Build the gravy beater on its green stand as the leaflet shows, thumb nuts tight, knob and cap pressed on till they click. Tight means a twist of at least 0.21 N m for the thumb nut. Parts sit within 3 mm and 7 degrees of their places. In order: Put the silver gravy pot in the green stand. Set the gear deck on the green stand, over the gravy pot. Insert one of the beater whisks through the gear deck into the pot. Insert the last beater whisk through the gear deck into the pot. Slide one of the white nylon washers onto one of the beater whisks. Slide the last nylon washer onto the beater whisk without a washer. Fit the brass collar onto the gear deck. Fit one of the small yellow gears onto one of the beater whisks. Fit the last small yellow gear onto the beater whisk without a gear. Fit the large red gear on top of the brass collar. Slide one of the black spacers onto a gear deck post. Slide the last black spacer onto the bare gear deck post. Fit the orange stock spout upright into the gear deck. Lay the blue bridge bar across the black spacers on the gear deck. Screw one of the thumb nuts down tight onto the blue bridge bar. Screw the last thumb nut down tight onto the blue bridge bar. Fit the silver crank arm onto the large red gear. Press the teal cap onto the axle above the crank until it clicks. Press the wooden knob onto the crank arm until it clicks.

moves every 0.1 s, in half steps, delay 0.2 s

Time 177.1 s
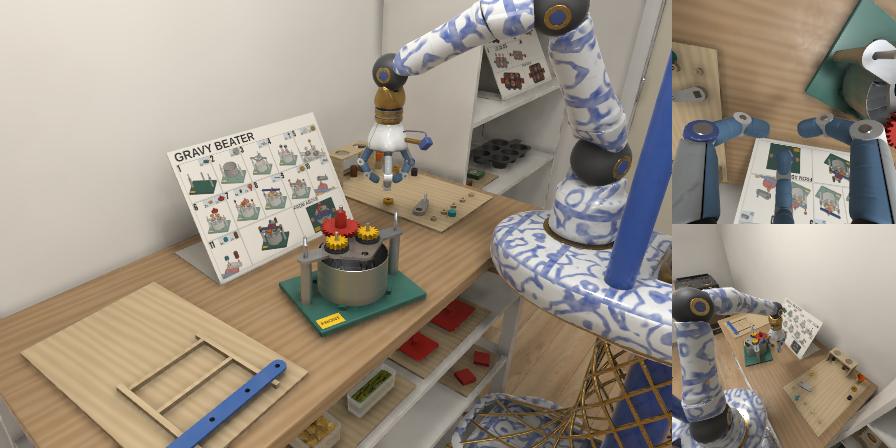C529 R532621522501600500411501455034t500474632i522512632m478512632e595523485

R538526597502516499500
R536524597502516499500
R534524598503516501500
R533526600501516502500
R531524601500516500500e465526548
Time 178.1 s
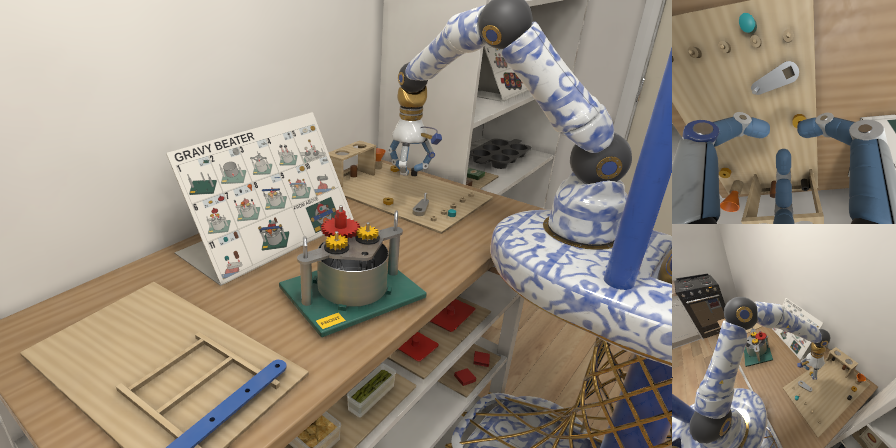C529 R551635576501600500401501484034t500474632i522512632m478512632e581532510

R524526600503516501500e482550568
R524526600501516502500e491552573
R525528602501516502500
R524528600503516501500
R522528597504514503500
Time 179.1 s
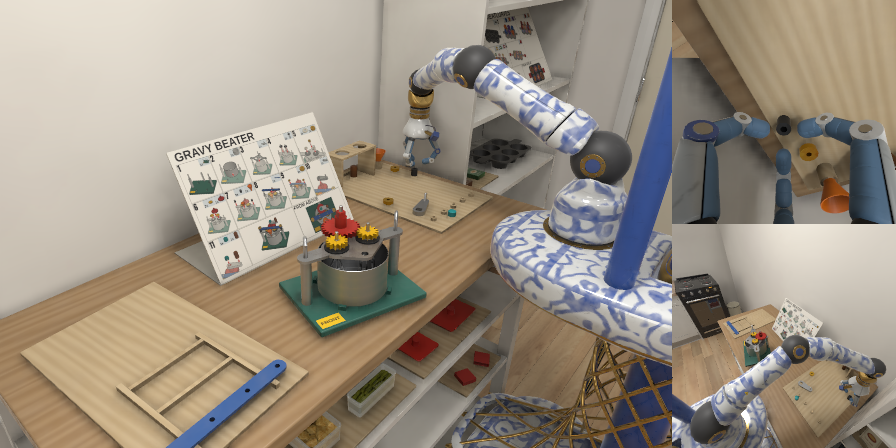C529 R564650627501600499401501511034t500474632i522512632m478512632e580561551

hold
R500500500500502500500
hold
hold
hold
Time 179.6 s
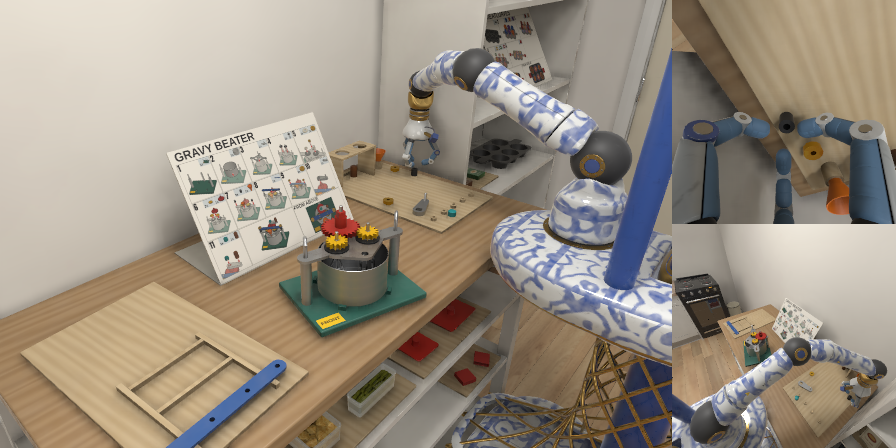C529 R564652628500600500401500512034t500474632i522512632m478512632e580563552

R498514496t500501500i499500500m501500500
R496532493
R497536495
R499530498e491516500
R500518500e493512499
Re497504499
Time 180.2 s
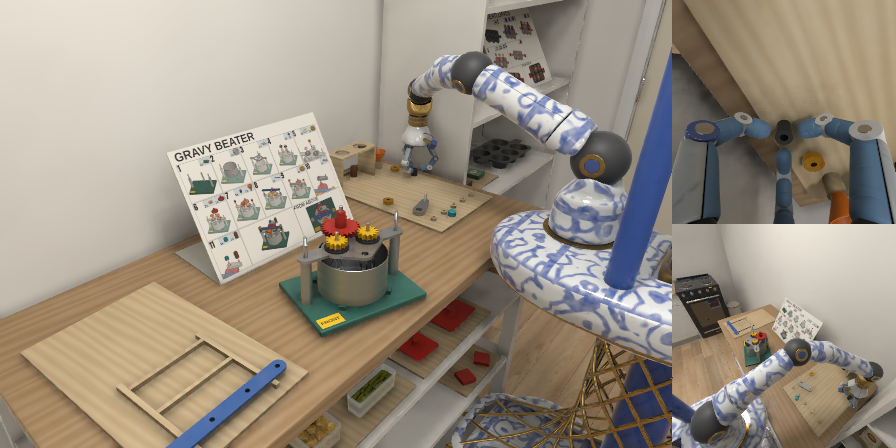C529 R564657627500600500401500512033t500475632i521512632m479512632e580565553

R502500499
hold
Rt500502500i498499500m502499500
Rt500504500i496498500m504498500
Ri496498500m504498500
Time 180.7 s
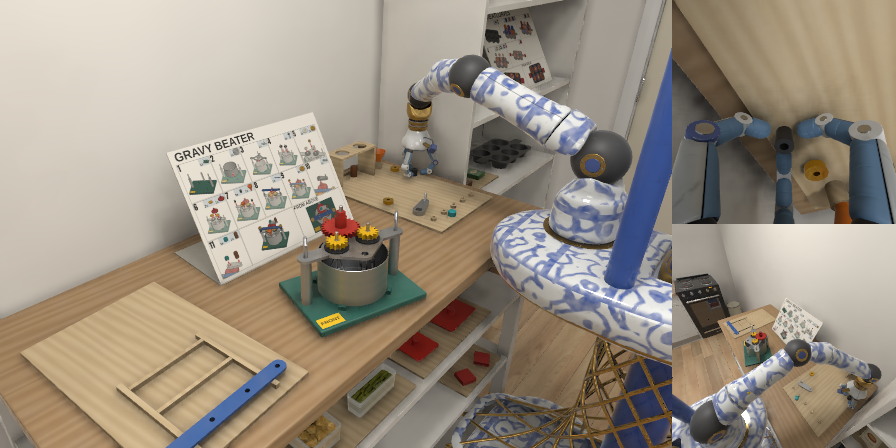C529 R564659627500600500401500512033t500475632i521512632m479512632e579567553

Rt500504500i496498500m504498500
Ri496497500m504497500
Rt500503500i496497500m504497500
Rt500503500i496497500m504497500
Rt500504500i496498500m504498500
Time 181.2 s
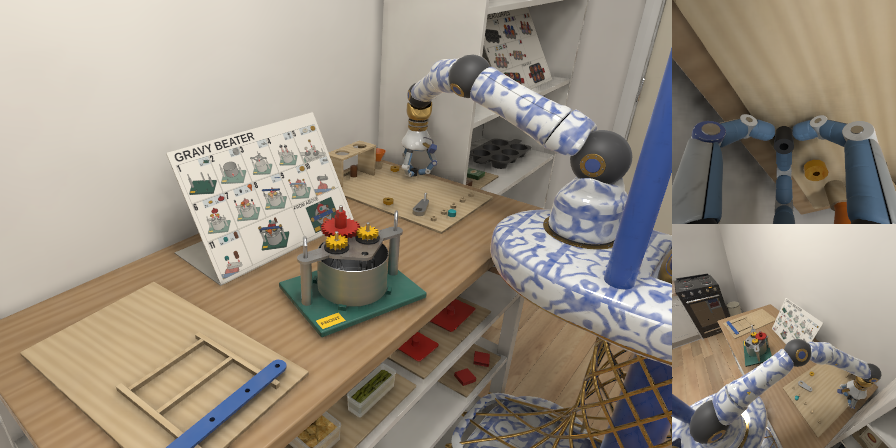C529 R564659627500600500401500512021t500481632i516509632m484509633e579567553

Rt500499500i499500499m501500499
Rt500502498i495498496m505498496
Rt500505496i491495493m509495493
Rt500507495i489494492m511494492
Rt500506496i490495493m510495493
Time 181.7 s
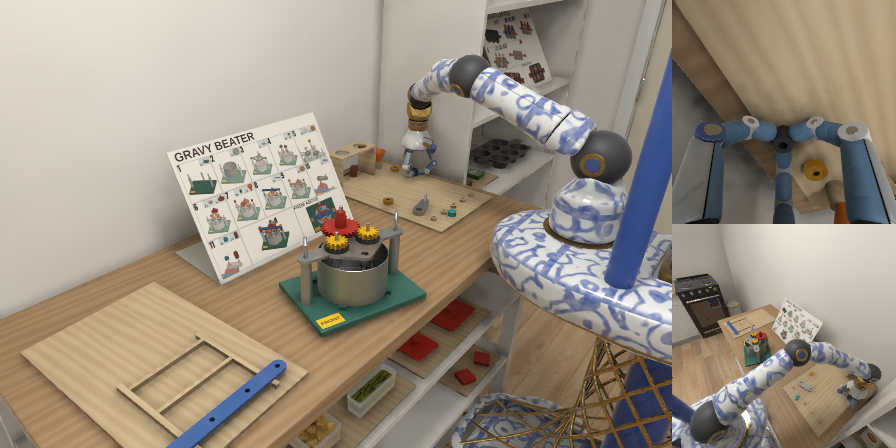C529 R564659627500600500401500512016t500483632i513507632m487507632e579567553

Rt500506497m510495494
hold
hold
R500480500
R500458500
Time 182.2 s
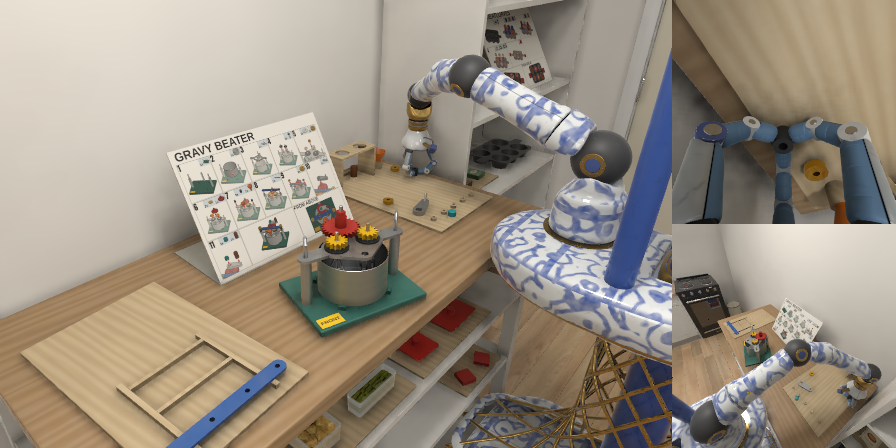C529 R564659627500600500401500512014t500483631i513507632m487507632e579567553

R496438493500498500500
R491432482500496500500
R475440457500490500500
R456454430500482500500e480454438
R449466416499480498500
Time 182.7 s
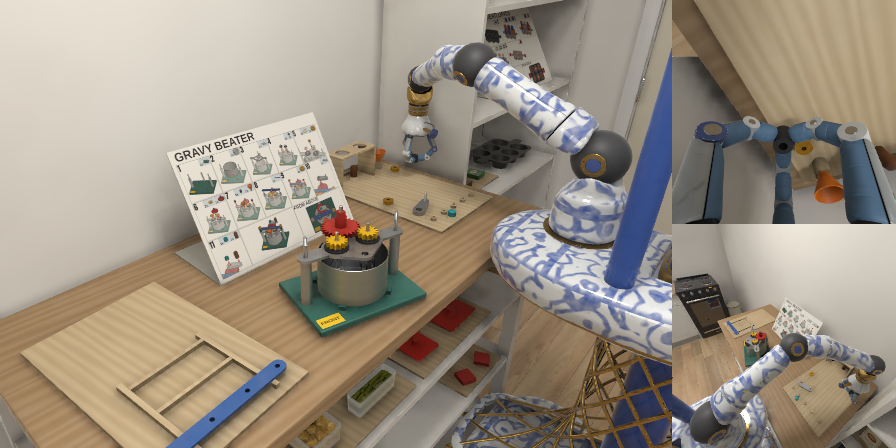C529 R562646624500600500400500510014t500483631i513507632m487506632e580559549

R446470411499480498500
R447474413497478499500
R446476411497478499500
R446478411500480500500e491472437
R446478411500478500500e493476436
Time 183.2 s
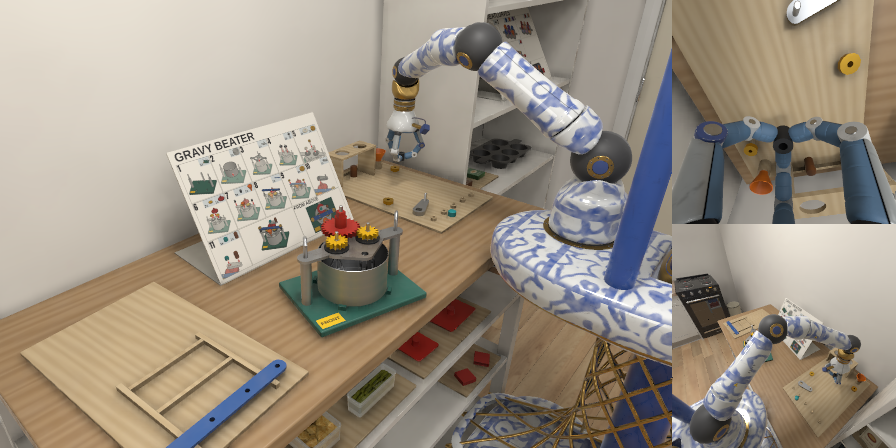C529 R547637601500600500401500490014t500483631i513507632m487506632e576547531

R447480413499478498500
R444480412497480499500
R446482411498480501500
R448482410500478500500
R448480412499478498500e499492451
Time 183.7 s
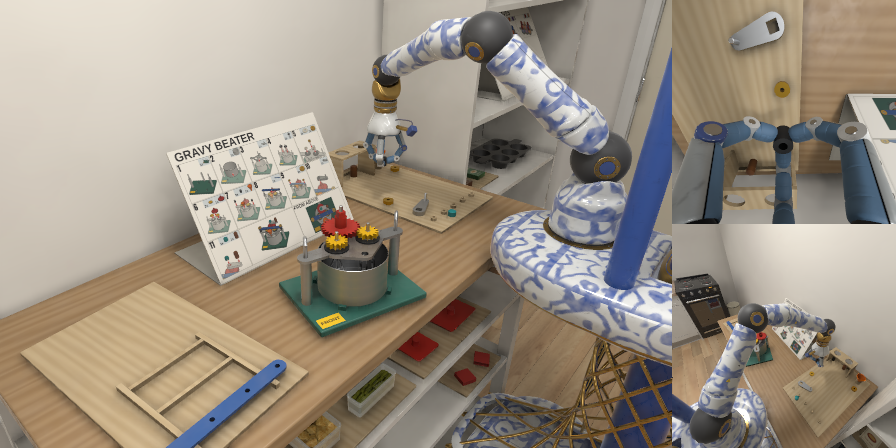C529 R532631577500600500405500470014t500483631i513507632m487506632e575540515

R448482410497478499500e497496452
R448482410498478501500
R449480409500480500500
R453480407500480500500
R453482407498478501500
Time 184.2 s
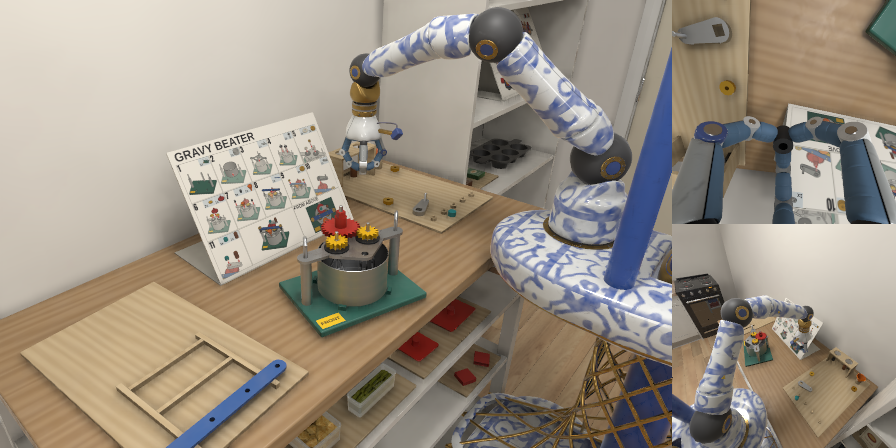C529 R517626552500600500413500451014t500483631i513507632m487506632e575537501

R455482406498478501500e496506463
R456482408500478500500
R459482406500478500500
R462480407498480501500i491494494m510496494
R462480403498478501500
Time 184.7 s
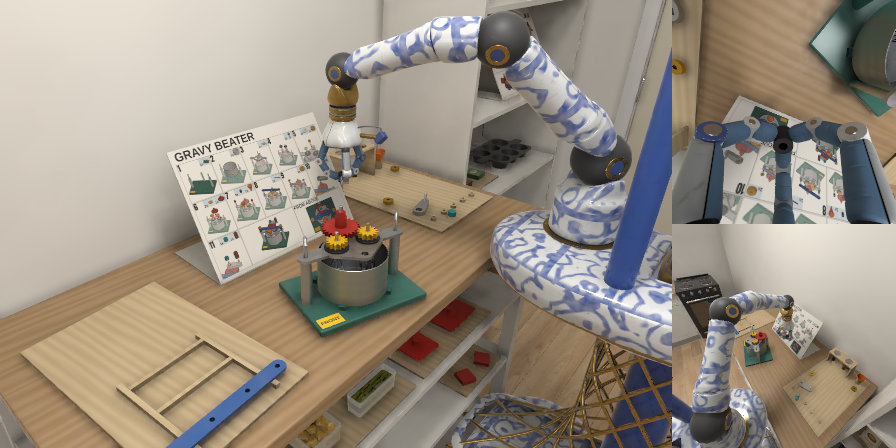C529 R504621526500600501425501434014t500483631i513507632m487506632e575537491

R463482402500478500500
R470482401500478500500e491516466
R474482400498478501500e493516465
R477482401498480501500e490520469
R479484400498480501500e488522470
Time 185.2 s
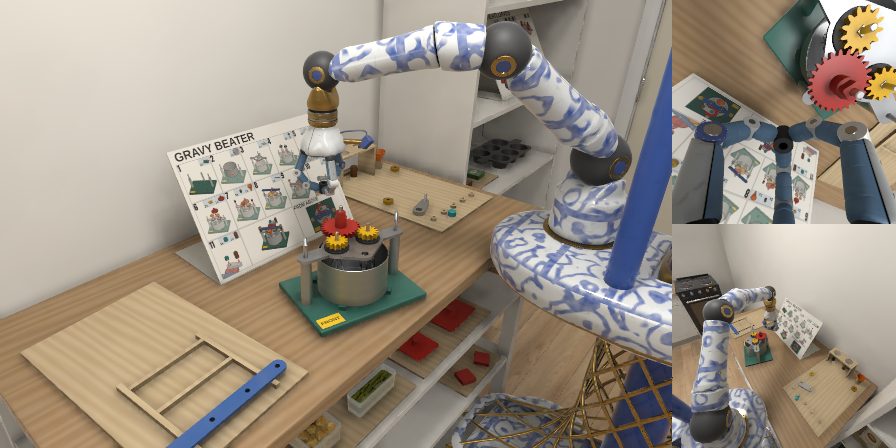C529 R494615498500600501441501420014t500483631i513507632m488507632e574540482

R479486398500478500500
R479486398500478500500
R480494404497480499500
R482502415498482501500
R487512441498486501500
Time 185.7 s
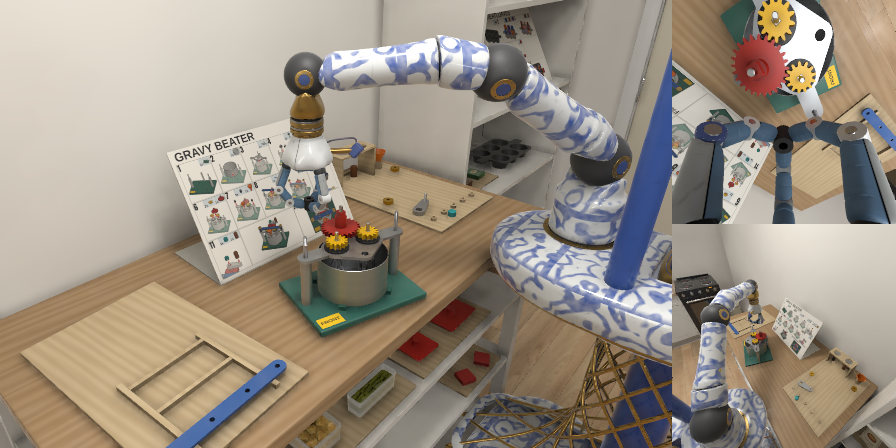C529 R488611470500600501458501409014t500483631i513507632m488507632e570548474

R496518471
R499514489498498501500
R498506496
hold
hold
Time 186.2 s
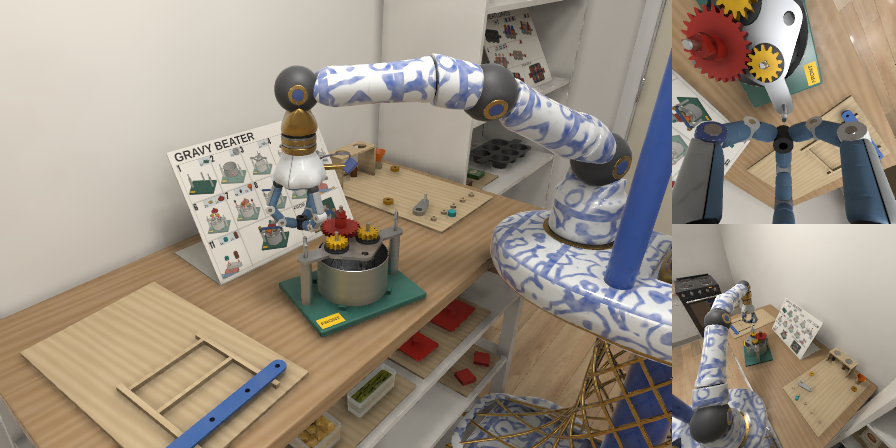C529 R486615459500600500466500406014t500483631i513507632m488507632e567555470

hold
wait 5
R504506500
R507510501499500498500
R507512501
R505514502
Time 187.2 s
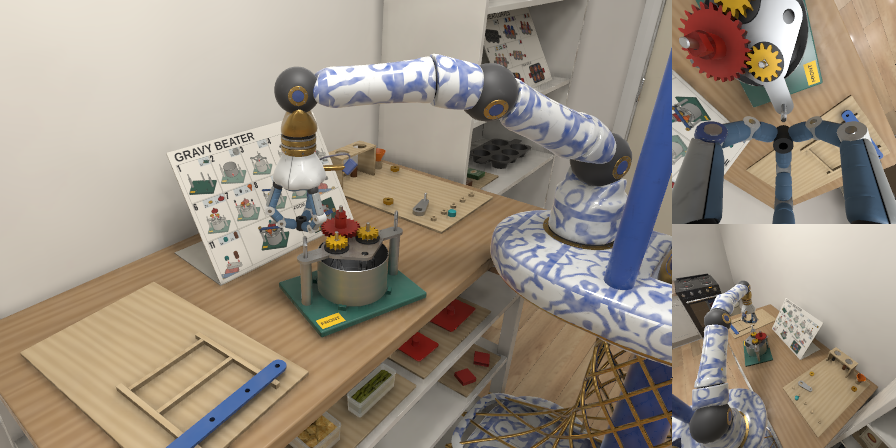C529 R486615459500600500466500406014t500483631i513507632m488507632e567555470

R504510503
R501506502
R500506500
R500508500
R500506500
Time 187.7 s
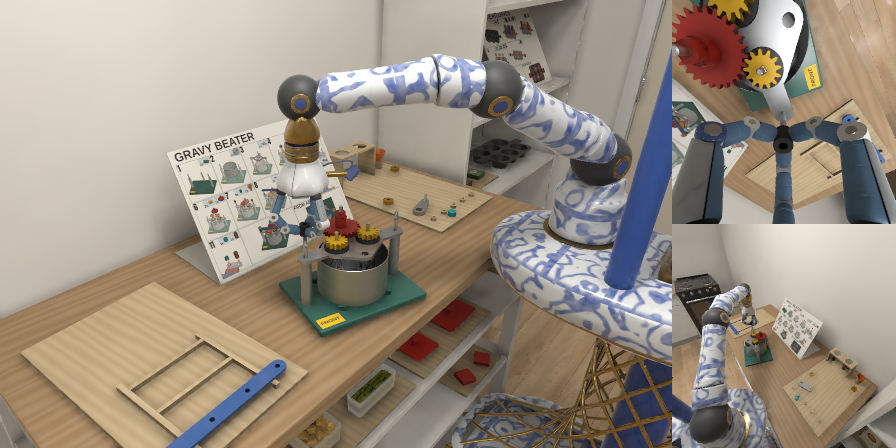C529 R487618459500600499466500406014t500483631i513507632m488507632e568554469

R500506500
R500506500
R502506499
hold
R501500502
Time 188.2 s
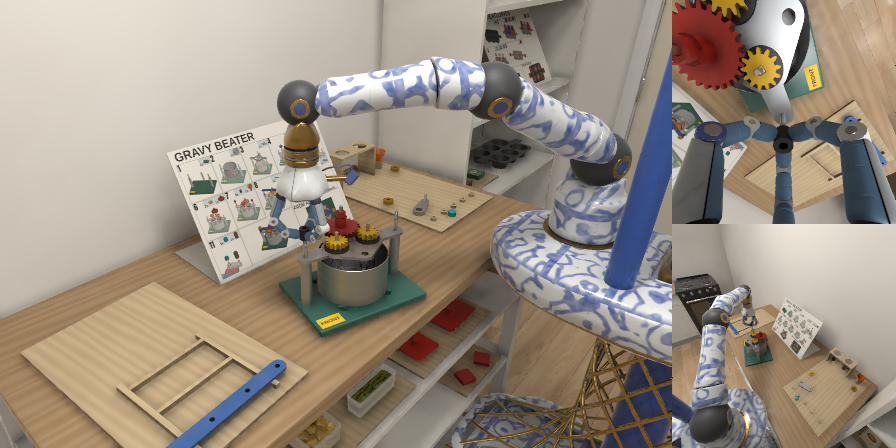C529 R487620459500600500466500406014t500483631i513507632m488507632e568554469

hold
hold
R500516500
R500532500
R500538500
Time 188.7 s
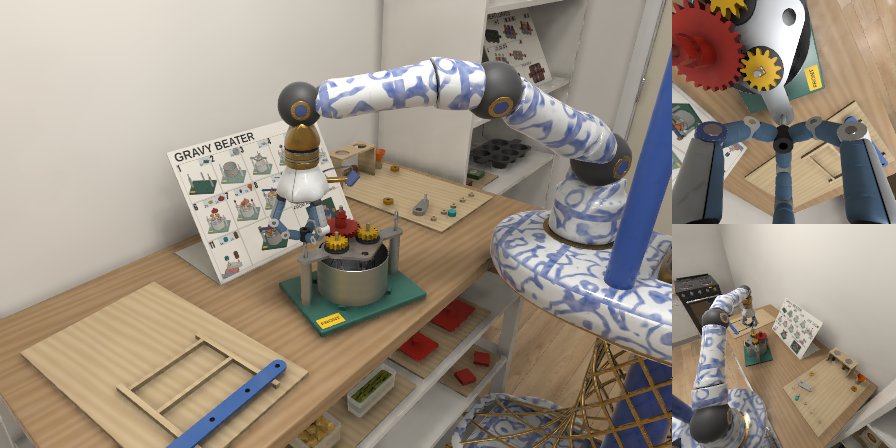C529 R487621459500600500466500406014t500483631i513507632m488507632e568554469

R500534500
R500526500
R500516500
R502506499
hold
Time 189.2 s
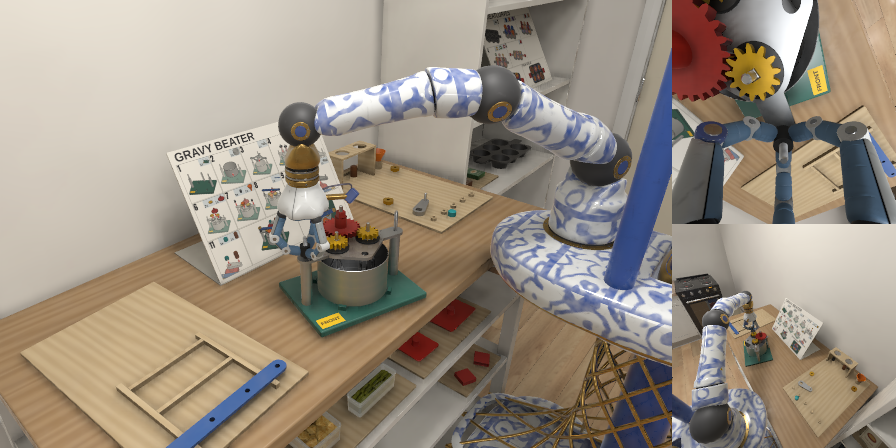C529 R487630459501600500466500406014t500483631i513507632m488507632e567556468

R500500500
hold
Rt500504498i492496495m507497496
R500502500t500501499i497498498m503499498
Rt500499500i501500500m499500500
Rt500499500i501501500m499501500
R500498500t500498500i502501500m498501500
R500484500t500498500i502501500m498501500
R500470500t500495500i505503500m495503500e502496499
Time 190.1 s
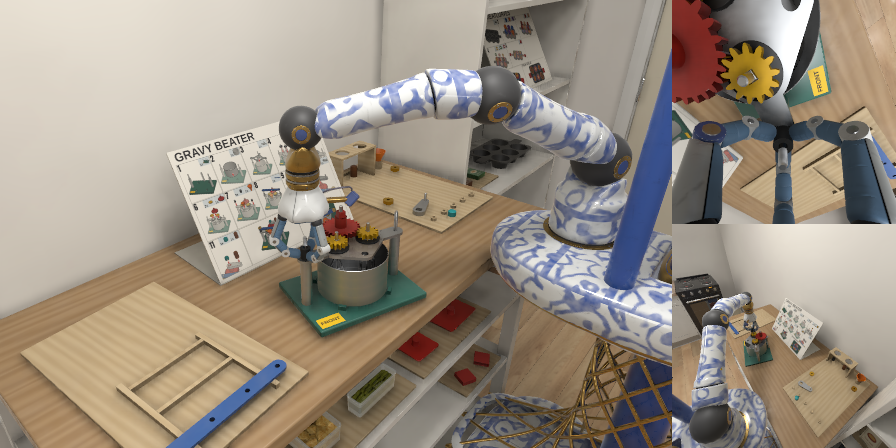C529 R487631459500600500466500406017t500482631i514507632m486507632e567556468

R501462502t500497500e502494499
R500460500t500498501e502494504
R500464500t500500501i501502501m498502501e501496506
R503472501499500498500e500498504
R502484499
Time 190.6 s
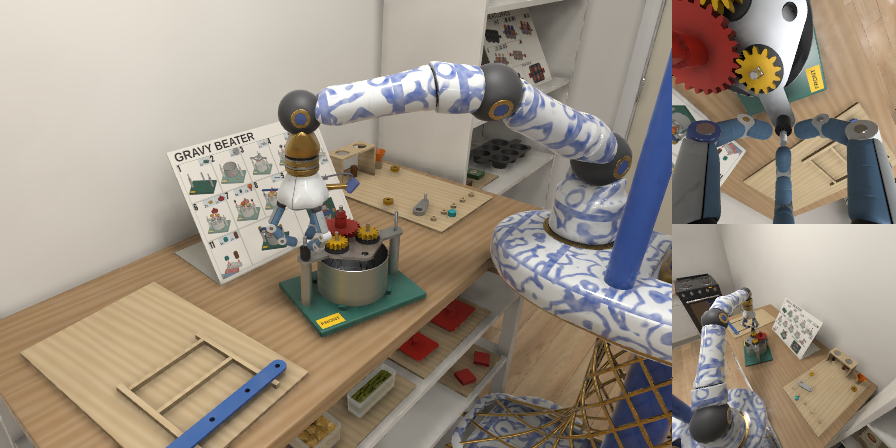C529 R487623459500600500466500406028t500477632i519510632m481510632e568555468

R500496500
hold
hold
R501476502t500498500i502501500m498501500
R505452504t500492500i507504500m493504500
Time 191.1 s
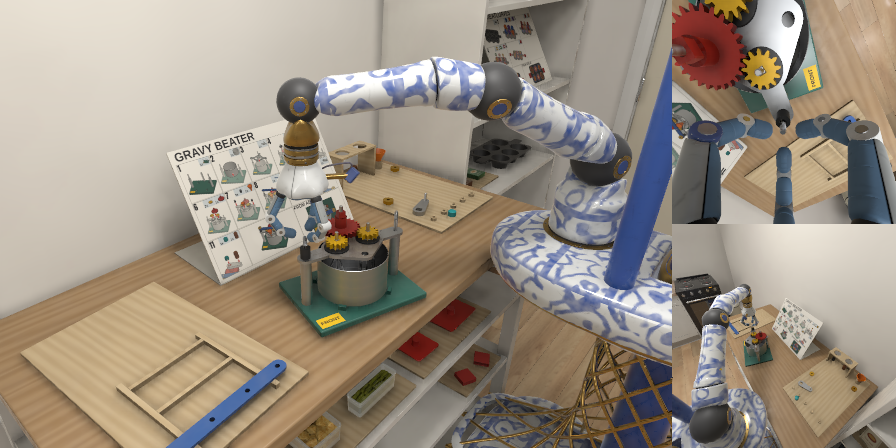C529 R487619459501600499466500406029t500478632i520511633m481511633e568555469

R518438520500504500500t500488504i511507505m489507505
R532438539501510502500t500487509i514508511m486508511
R550462560501516502500t500484513i515508512m485509512
R562492574502518499500t500483509i516509508m484509508
R564514577502518499500t500484504i515509503m485509503
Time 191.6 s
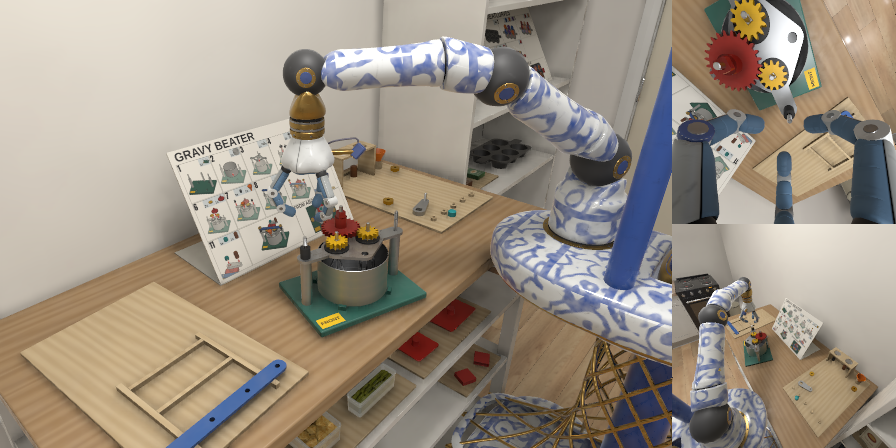C529 R491607464500600499462499407054t500466637i530518639m470518638e572547471

R562526578503518501500t500484501i515509501m485509501e553450510
R558532580503518501500t500481500i515509500m485509500e542462511
R552534581503518501500t500484500i516509500m484509500e532470517
R546536586503518501500t500480500i516509500m484509500
R543536588503520501500t500489501i512507500m488506500
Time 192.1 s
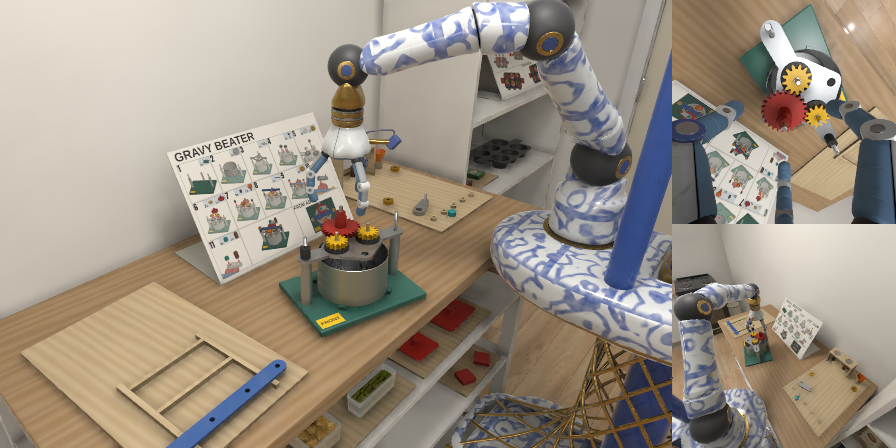C529 R508611485498600500447499415109t500438647i554532647m446532647e588530475

R541536589503520501500t500493500i506503500m494503500
R537534591503518501500t500496499
R534534593503518501500t500497499e493500522
R528534591501518502500e486506521
R526534591501518502500
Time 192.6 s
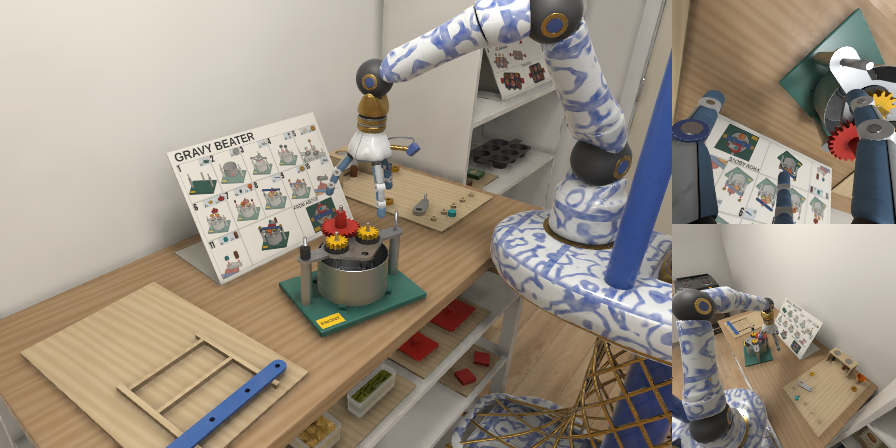C529 R520621509497600502432499426142t500419647i571541647m429541647e592525483

R525534593503518501500
R526536595503518501500
R523536594501518502500
R520536593502518504500
R521536595502520504500e470524541
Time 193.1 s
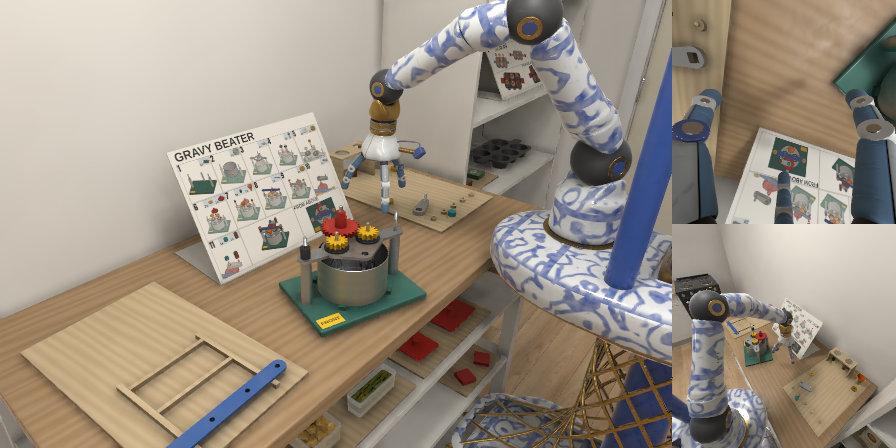C529 R527631535496600503421499439142t500417646i571541647m429541647e586527491

R521536595501518502500e468528542
R521536595501518502500
R520538593502518504500
R521540591502518504500
R518544585502516504500
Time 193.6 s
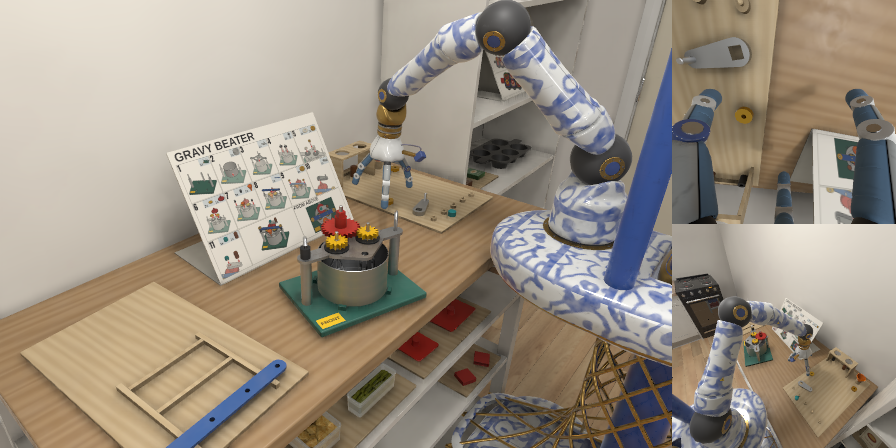C529 R533642561495600504411497454142t500417646i571541647m429541647e578534504

R515544576502514504500
R510536549501510502500
R506528524
R502518508503502501500
R501506502e494506497
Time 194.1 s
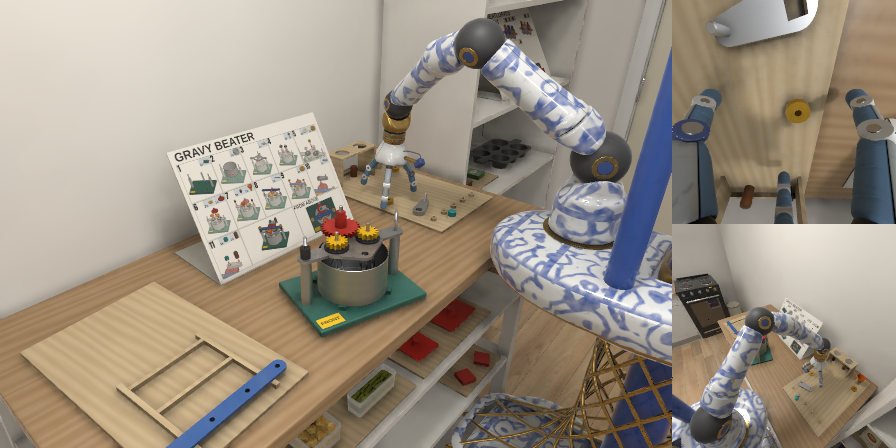C529 R538653582494600505406496467142t500417646i571541647m429541647e573544519

R500500500e495502496
Re499500498
R500500500
hold
hold
Rt500499499i501501499m499501499
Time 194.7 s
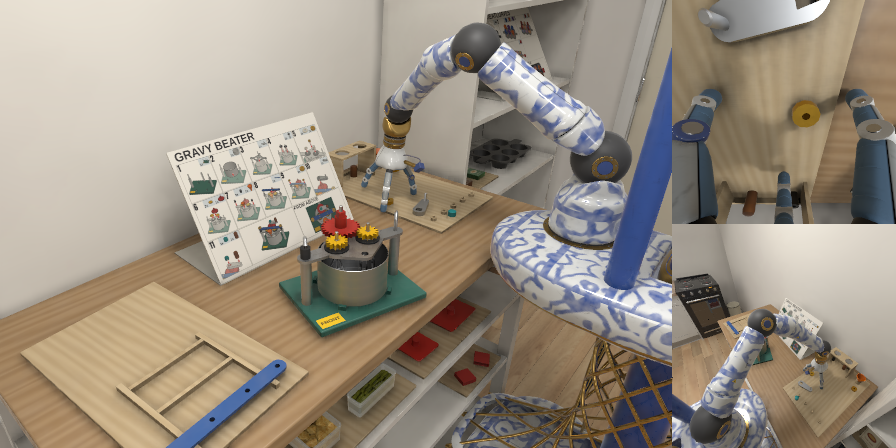C529 R538656584494600506405496468142t500417646i571541647m429541647e572545520

Rt500492495i508505495m492505495
Rt500482488i516510489m484510489
Rt500477484i521512485m479512485
Rt500482486i517510486m483510486
hold
Rm496502496
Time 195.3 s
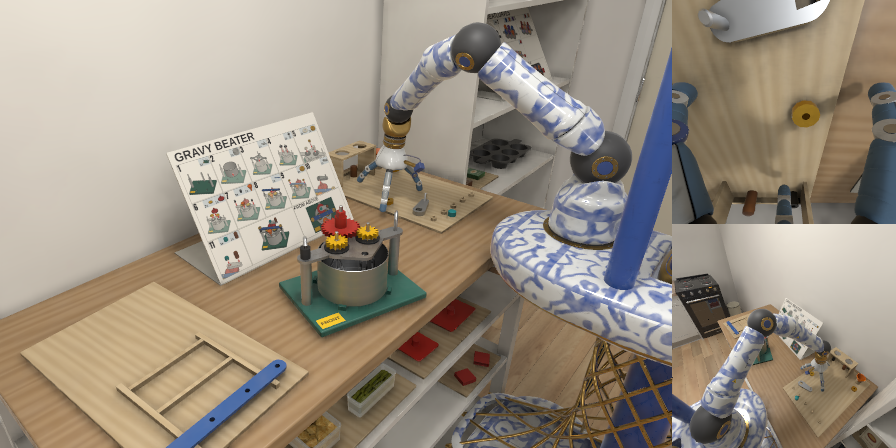C529 R538656584494600506405496468142t500396632i589552635m411552635e572545520

hold
hold
R484502508
R468504517
R461506521
R461506521
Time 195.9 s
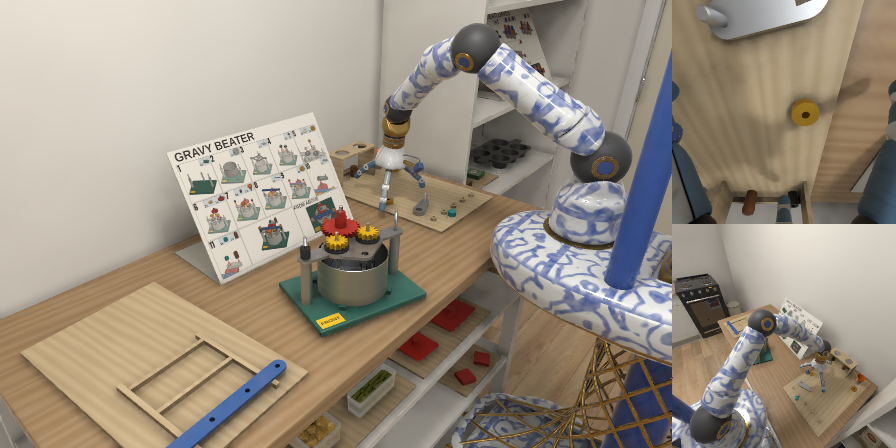C529 R537656584494600506405496468142t500391627i596555629m405555629e571546520

R461506521
R460504519
R466504516
R472504515
R483502511
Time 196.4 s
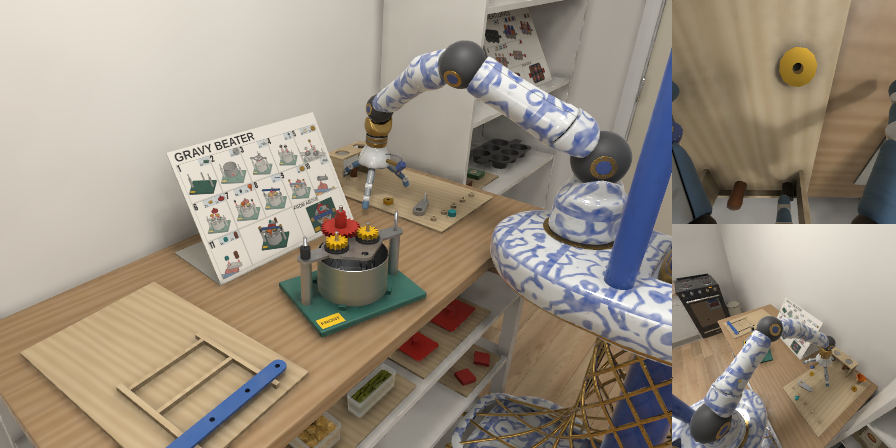C529 R526657590494600506405496468142t500391627i596555628m405555629e567555525

R494500506
R498498501
hold
hold
hold
R500504500
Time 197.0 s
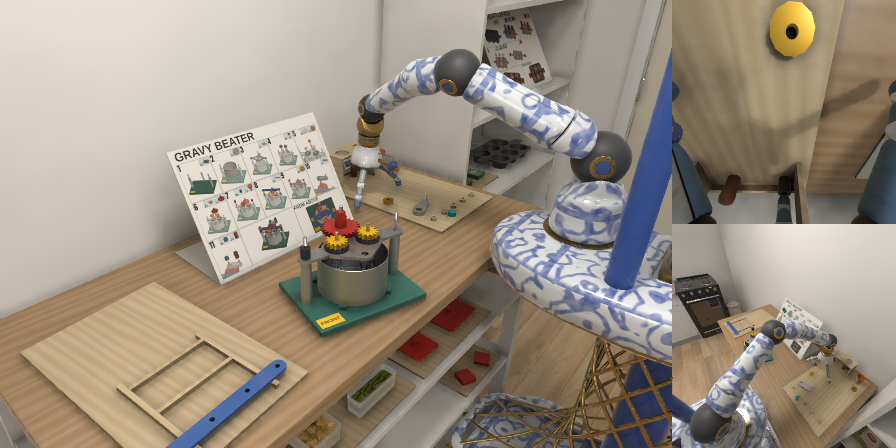C529 R522658592494600506405496468142t500391627i596555628m405555629e566559527

R500510500
R502508499e495506496
R504506495
R505504493
R508502494
R510502493
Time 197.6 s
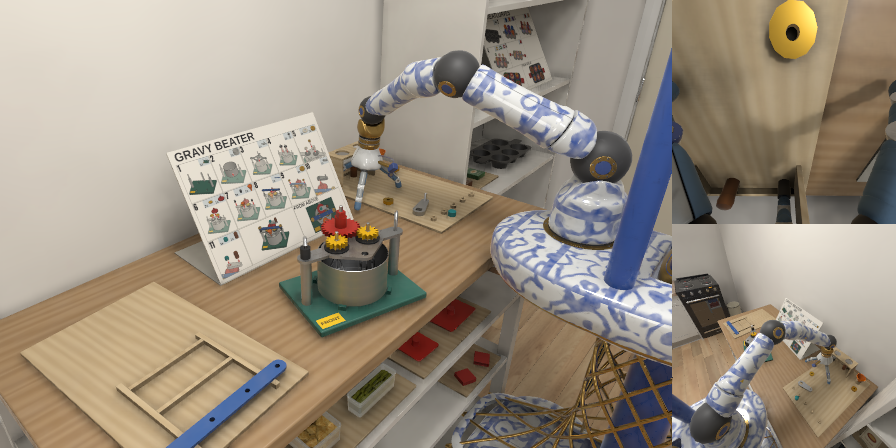C529 R522659592493600506405496468142t500391627i596555628m404556628e565560526

R508502494
R504500495m502499502
hold
hold
Rm503499502
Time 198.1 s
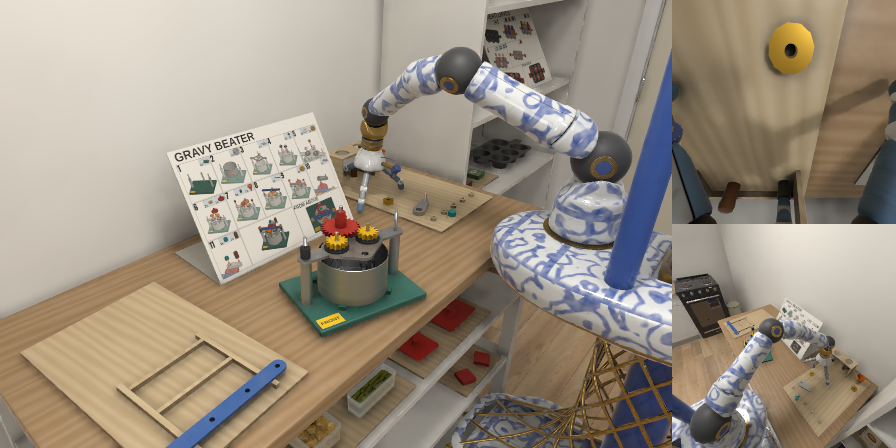C529 R524660590493600507405495468142t500391627i596555628m403556627e566558525

Rm503498503
hold
R502502499
R504502498
R512502489
R524502481
R530502475m503498503
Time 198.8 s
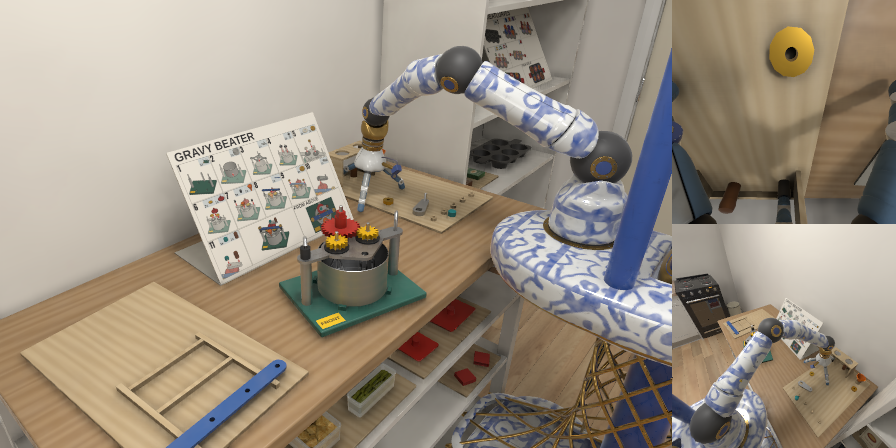C529 R524660590493600507405495468142t500391627i596555628m404556628e566557525

R529502473
R529502473m504498503
R532500474
R530502475e506482486
R529504473e505486484
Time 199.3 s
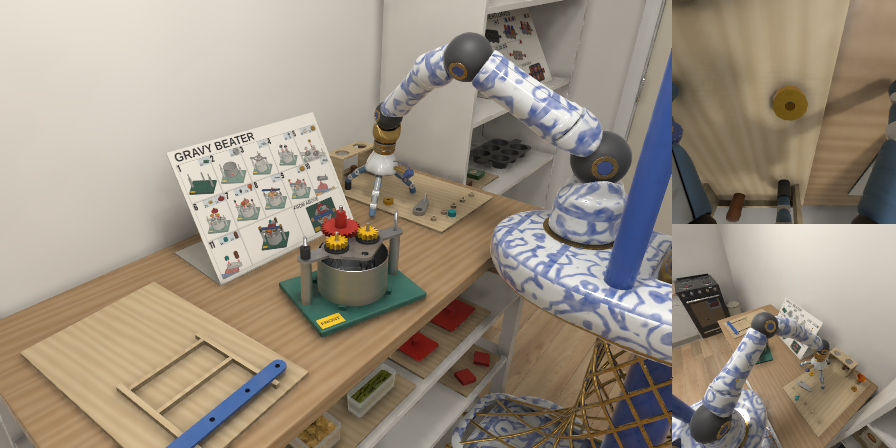C529 R532660583492599507405495468142t500391627i596555628m405555629e569550521

R529502473e509484486
R532502474e510484488
R528504476m501500501e507488492
R522502482e506490494
R516500487e504494495
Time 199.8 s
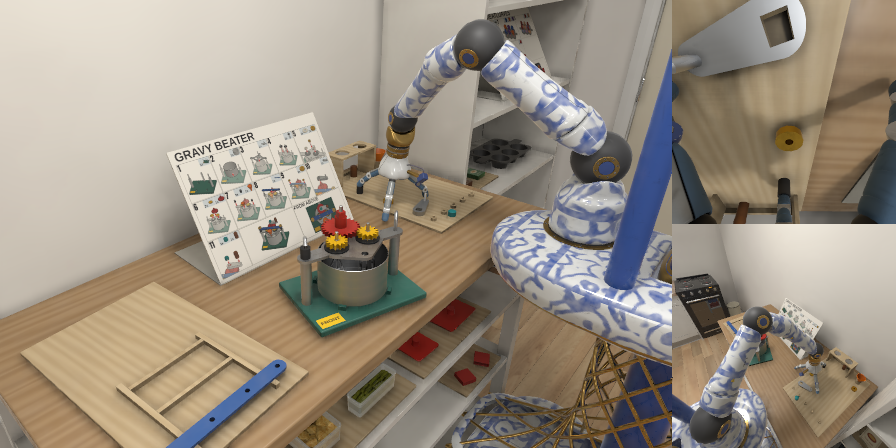C529 R540659576492599507405495468142t500391627i596555628m406554629e572544517

R511494492e502496495
R504484495
R502476499
R500472500m499500499
R500470500
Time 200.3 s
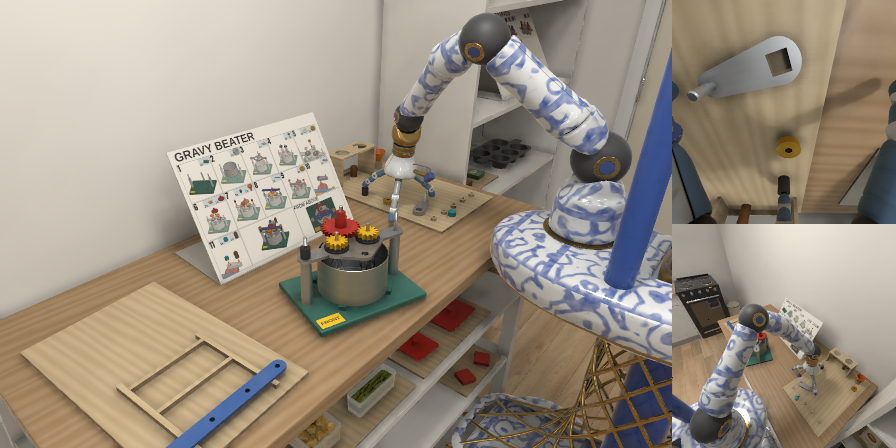C529 R543657573493600506405496468142t500391627i596555628m406555630e574540515

R500478500
R500490500
hold
hold
hold
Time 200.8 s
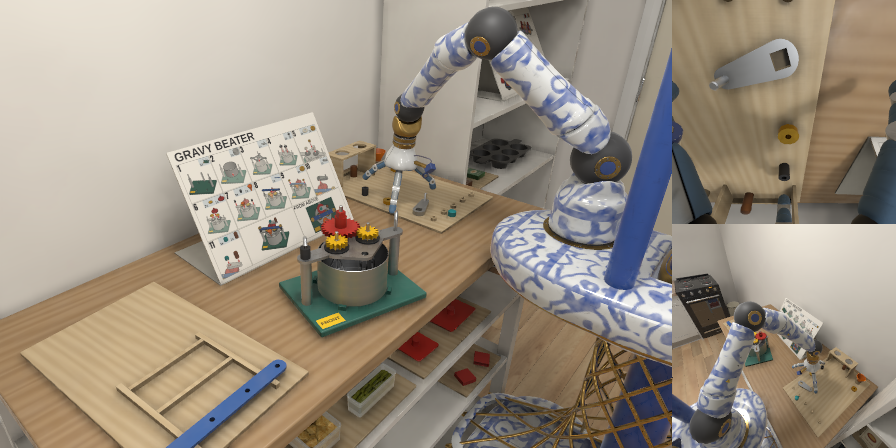C529 R543652573494600506405496468142t500391627i596555628m405555629e576538513

Rt500502501i499499501m500500501
Rt500508507i493496507m506497506
Rt500517514i485491513m515491513
Rt500522516i479488515m521488515
Rt500519513i482489512m518489512
Rt500511506
Ri495497503
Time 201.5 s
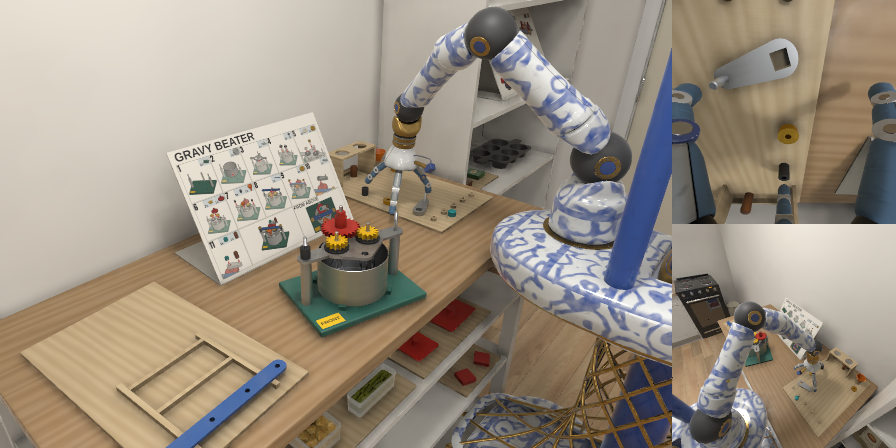C529 R543652573494600506405496468142t500407640i582548640m418547640e576538513

Rm502499501
hold
Rt500506500i495497500m506497500
R498500501t500511500i490495500m510494500
R497500504498502501500t500512500i490495499m510495499
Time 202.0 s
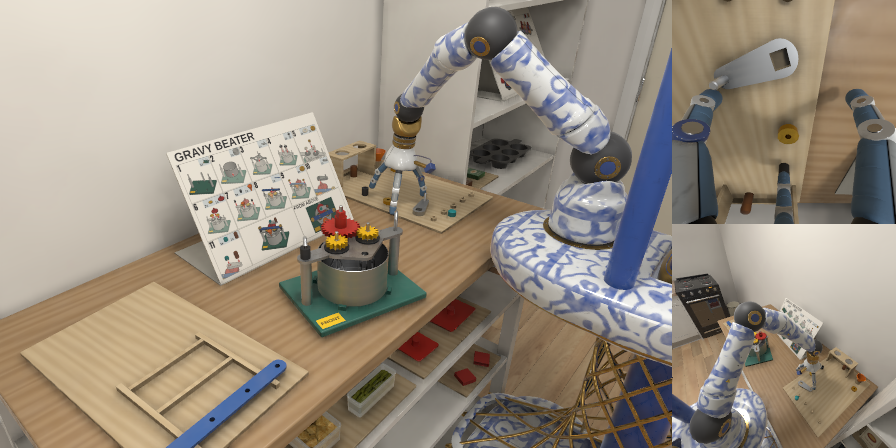C529 R543652573494600506405496468142t500418646i571541647m429541647e576538513

R497500504498504501500t500509500i491495499m509495499
R496498505500506500500t500506500i491494500m510495500
R494498506500506500500t500505500i489494500m511494500
R492500506499508498500t500505500i489494500m511494500
R490500507497508499500t500507500i490494500m510494500
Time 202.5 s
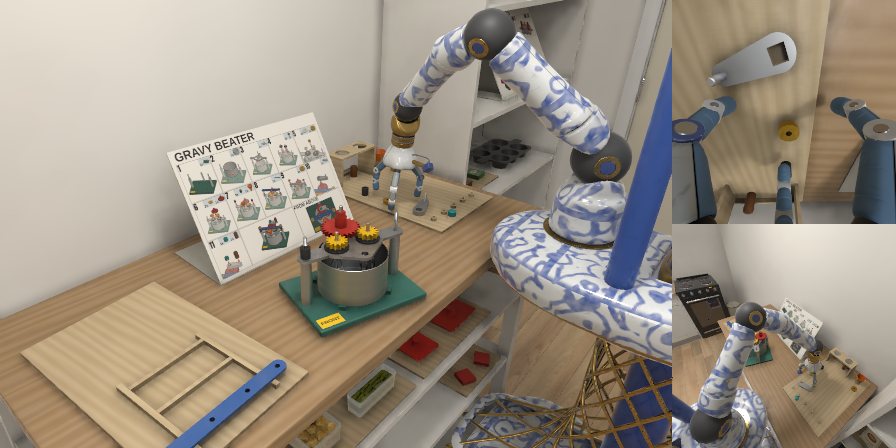C529 R542652574494600506404496471112t500434647i555532647m445532647e576538513

R490498507498510501500t500508500i490494500m510494500
R490498510500510500500t500508500i490494497m510494497
R490500510499512498500t500509500i490494494m510494494
R488500511497512499500t500509500i490494490m510494490
R488498511498512501500t500509500i489493489m511494489
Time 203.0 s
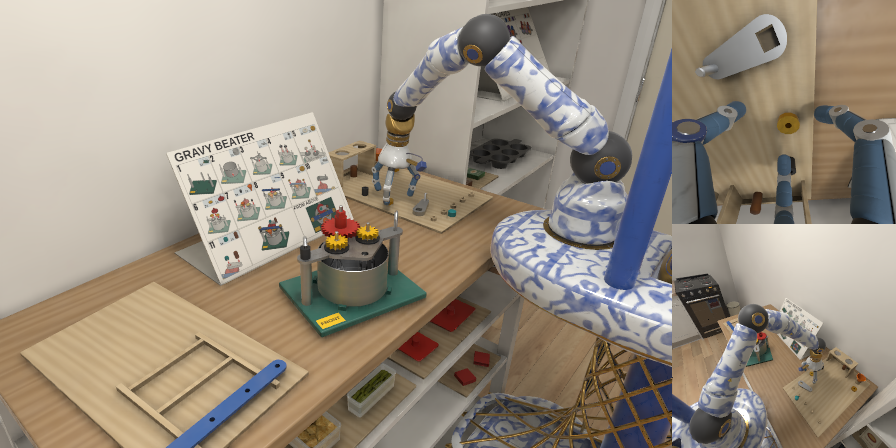C529 R540652576495600505402496480080t500445647i538522645m462522645e574541514

R486498512498514501500t500511495i490494492m510494492
R484498513500514500500t500512490i492495496m508495496
R487500514499514498500t500512487i498499499m502499499
R487500514497514499500t500511491i497499500m503498500
R485498515498516501500t500509496i498499500m502499500e487520505
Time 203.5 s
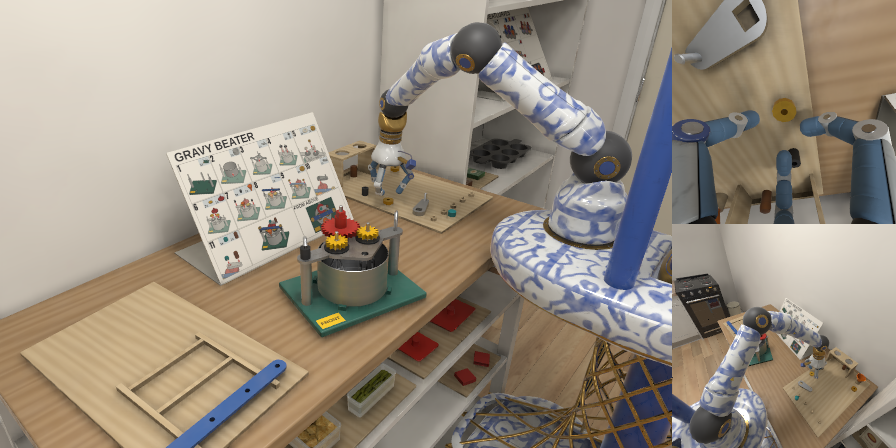C529 R536651580496600504400496493044t500463639i523513633m477513633e571545516

R484498513498516501500t500507499
R483500511499514498500t500496502i497498498m503498498
R487498514499514498500t500493501i499500500m501500500
R487498514498514501500t500501499m499500500
R484498513498514501500t500506498m499501501
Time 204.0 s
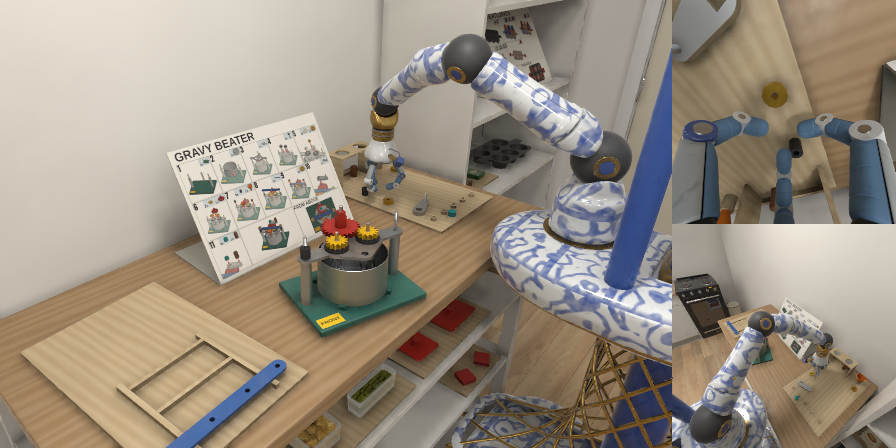C529 R532651583498600503400498508035t500471634i521512632m480512632e567550517

R484500513499514498500i501500500
R486500512499514498500
R488498511498514501500
R488498511498514501500
R488500511500512500500
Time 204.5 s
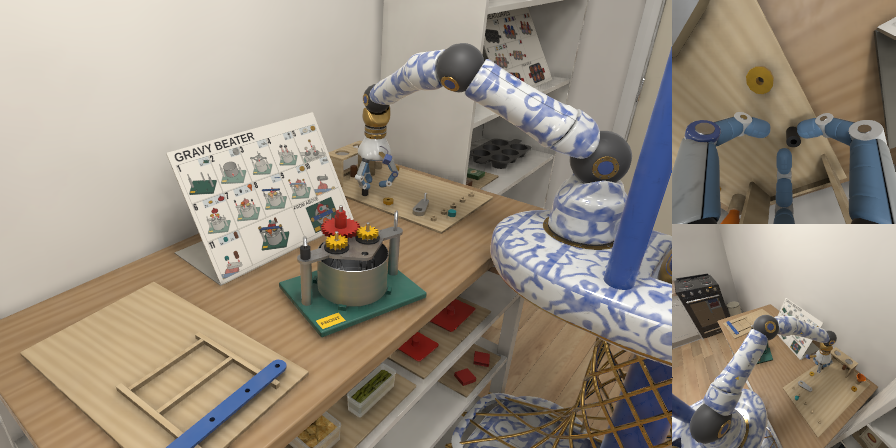C529 R528651587499600501402499521033t500475633i521512632m479513633e565555520

R490500510500510500500
R491498509499510498500
R491498509499508498500
R490500507500508500500
R494500506500508500500
